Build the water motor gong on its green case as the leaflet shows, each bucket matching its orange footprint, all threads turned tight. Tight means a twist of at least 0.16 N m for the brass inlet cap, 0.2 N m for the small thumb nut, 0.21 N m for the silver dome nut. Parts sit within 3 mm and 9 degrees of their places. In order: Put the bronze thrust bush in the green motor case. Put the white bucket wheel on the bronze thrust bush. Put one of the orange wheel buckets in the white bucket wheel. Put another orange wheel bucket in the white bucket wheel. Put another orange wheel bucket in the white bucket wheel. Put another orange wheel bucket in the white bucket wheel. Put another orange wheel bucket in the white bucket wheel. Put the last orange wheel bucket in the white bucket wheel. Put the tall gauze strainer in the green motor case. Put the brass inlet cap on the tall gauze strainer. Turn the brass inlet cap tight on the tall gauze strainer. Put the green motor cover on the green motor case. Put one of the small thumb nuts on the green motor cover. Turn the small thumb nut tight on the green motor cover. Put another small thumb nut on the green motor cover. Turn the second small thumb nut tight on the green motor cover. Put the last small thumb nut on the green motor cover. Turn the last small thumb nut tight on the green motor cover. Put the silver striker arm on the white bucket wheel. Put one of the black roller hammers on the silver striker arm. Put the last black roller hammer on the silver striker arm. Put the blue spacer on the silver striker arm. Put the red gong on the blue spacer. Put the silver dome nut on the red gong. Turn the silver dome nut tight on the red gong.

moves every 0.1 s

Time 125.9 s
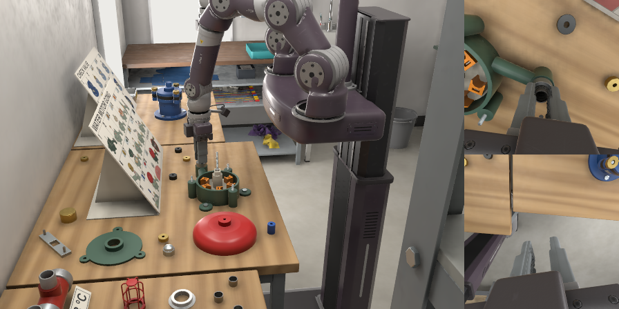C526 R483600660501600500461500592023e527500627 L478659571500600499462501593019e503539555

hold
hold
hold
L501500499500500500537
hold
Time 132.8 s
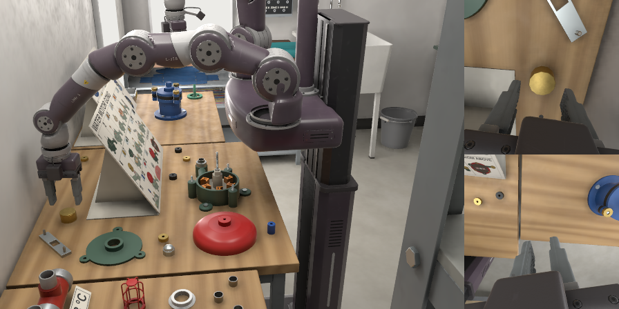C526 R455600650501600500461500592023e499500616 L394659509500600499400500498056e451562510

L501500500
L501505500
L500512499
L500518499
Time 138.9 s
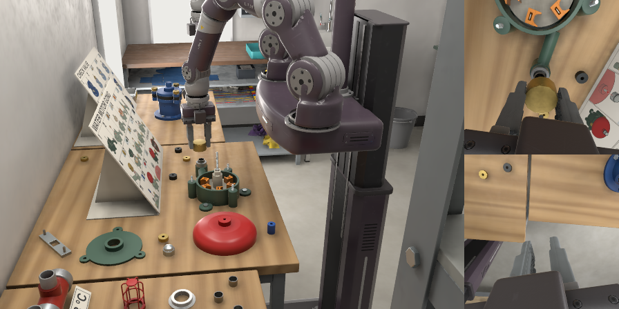C526 R477601645501600500461500592023e522501612 L477647571500600499403500475041e507532545

hold
hold
hold
hold
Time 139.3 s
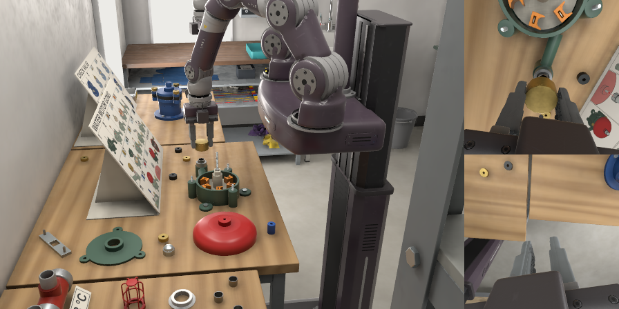C526 R479600645500600500461500592023e522500611 L479646570499600499403499475041e507531545

hold
hold
L500508499
L499517499
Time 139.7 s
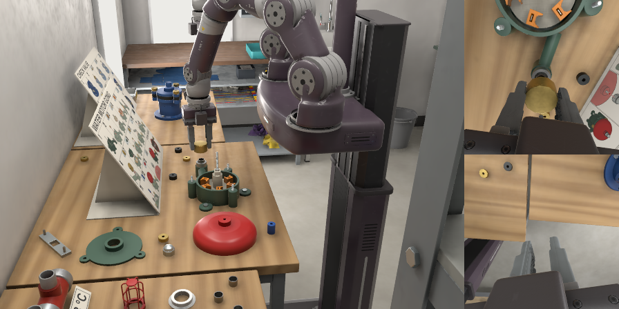C526 R478600645501600500461500592023e522500612 L478649571500600499403500475041e506532546

L500522499
L500521500
L501518499
L501512499
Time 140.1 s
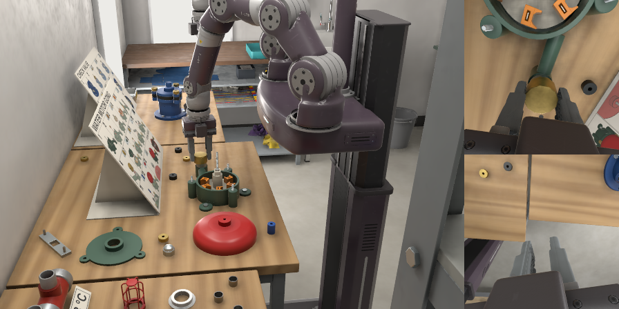C526 R478600645501600500461500592023e522500611 L478657571500600499403500475041e503540548

L501505499
hold
hold
hold
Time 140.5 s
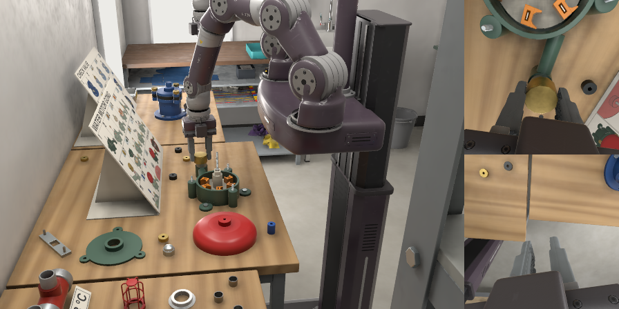C526 R479600645500600500461500592023e522500612 L478657571500600499403500475041e503540548

L501501499
L501497499
L502496499
hold
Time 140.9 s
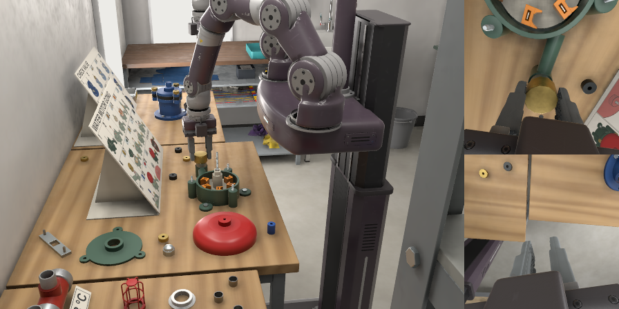C526 R478600645501600500461500592023e522501612 L478657571500600499403499475041e504539548

hold
hold
L501499499
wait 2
L501500499
hold
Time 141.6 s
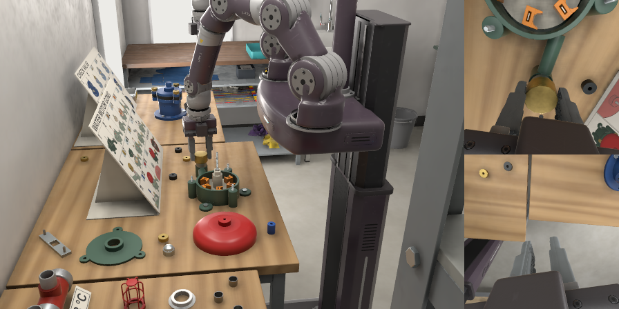C526 R478600645501600500461500592023e522500611 L478657571500600499403499475041e504539548

L501501499
L501502499
L501502499
L501503499
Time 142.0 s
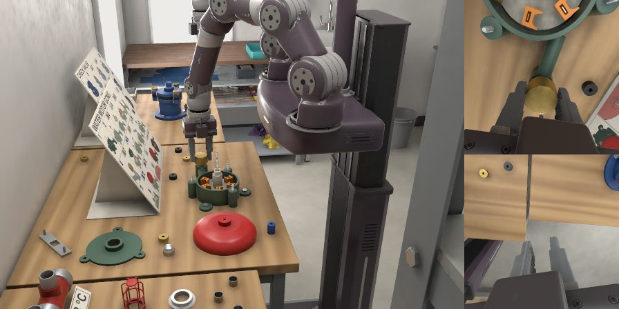C526 R478600645501600500461500592023e522500611 L478658571500600499403499475041e503540548

hold
hold
hold
L500500499
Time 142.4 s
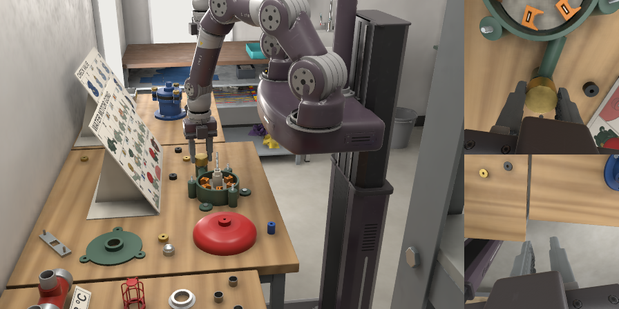C526 R478600645501600500461500592023e522500611 L478659571500600499403499475041e503540549

L500501499501504500500
L500501499501524500500
L500501499500545500500
L500501499500555500500
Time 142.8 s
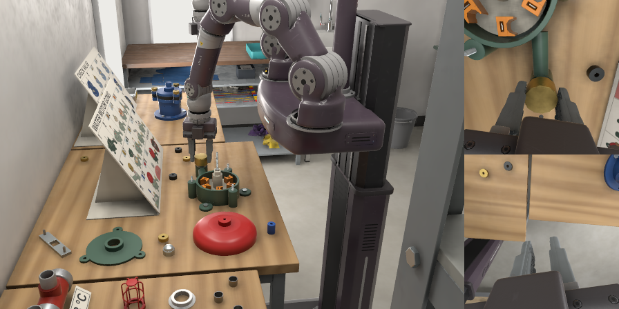C526 R479600645501600500461500592023e522500612 L478659571499600500402499519041e503541548

L500501499500557500500
L500501499500558500500
L500501499500558500500
L500501499500557500500
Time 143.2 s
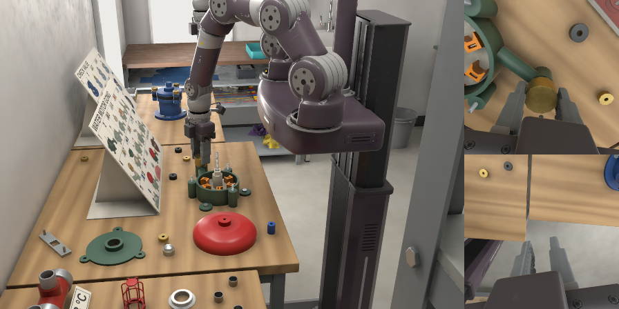C526 R478600645501600500461500592023e522500612 L478659571499600500450500586041e503541548

L500501499500558500500
L500501499500558500500
L500501499500558500500
L500501499500557500500
